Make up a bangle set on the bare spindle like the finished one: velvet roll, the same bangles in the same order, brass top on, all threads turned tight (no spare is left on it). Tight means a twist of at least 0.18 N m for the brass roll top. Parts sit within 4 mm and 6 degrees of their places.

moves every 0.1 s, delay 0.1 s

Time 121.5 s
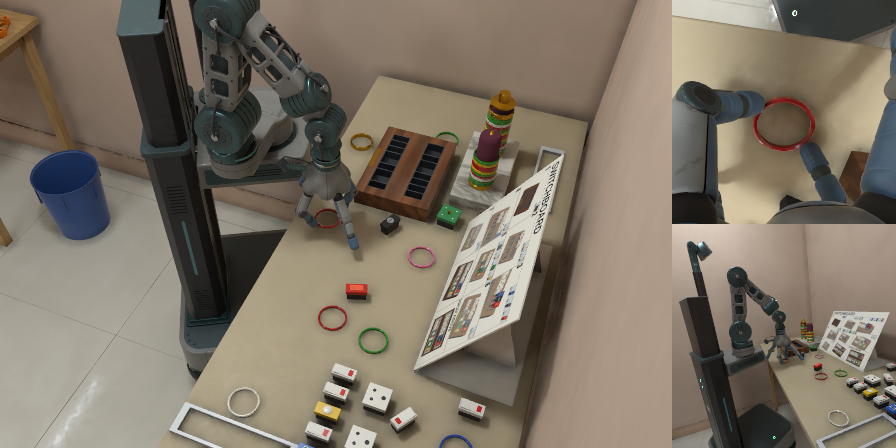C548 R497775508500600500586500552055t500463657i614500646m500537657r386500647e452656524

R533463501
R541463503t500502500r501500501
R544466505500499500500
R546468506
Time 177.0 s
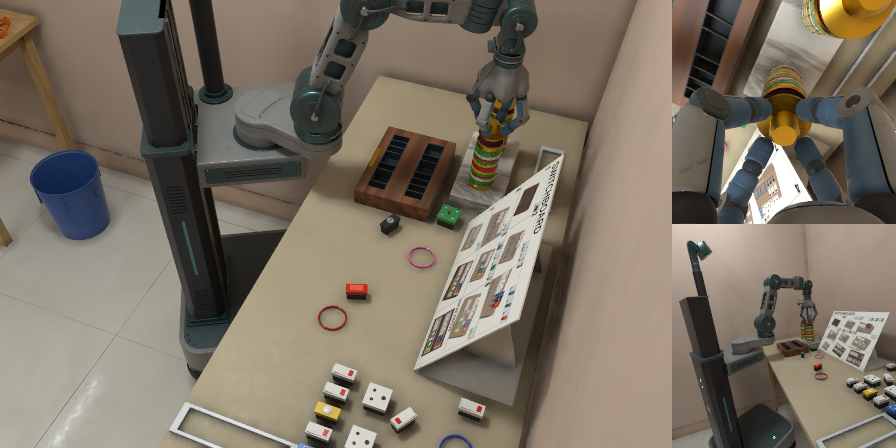C548 R588730532500600500584500445038t500471658i529500657m500528657r472500657e517659540

R500500500500445500500
R500500500500445500500
R500500500500444500500e500504493
R500500500500444500500
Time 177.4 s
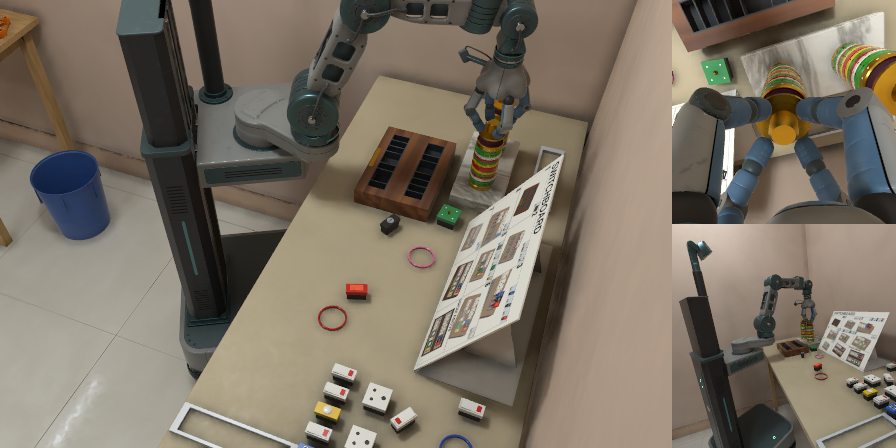C548 R589730533500600500597500523038t500471658i529500657m500528657r472500657e516660538

R500500500500445500500
R500500500500445500500
R500500500500445500500
R500500500500445500500
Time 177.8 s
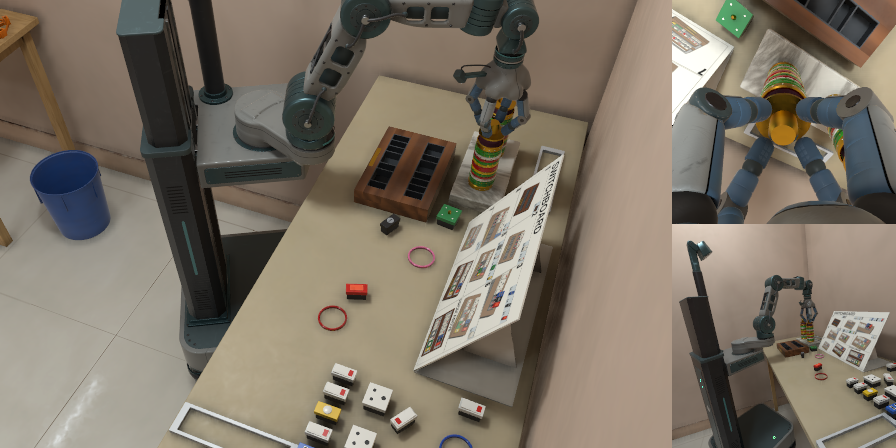C548 R588730533500600500550500586038t500471658i529500657m500528657r472500657e516661535

R500500500499445500500
R500500500499445500500
R500500500500444500500
R500500500500444500500
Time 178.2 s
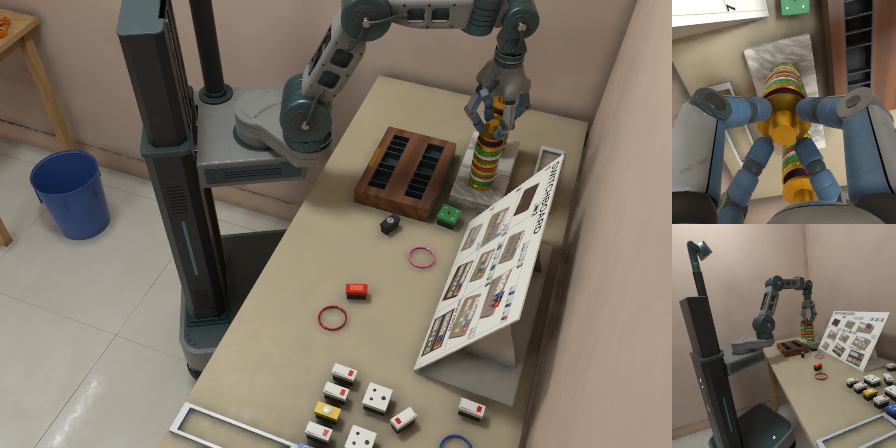C548 R589730532500600500472500596038t500471658i529500657m500528657r472500657e516662535

R500500500500445500500
R499500500500448500500t500507500i494500500m500494500r505500500
R500500500500463500500t500504499i498500499m500497499r502500499
R500500500500480500500t500508497i489500496m500488496r511500496
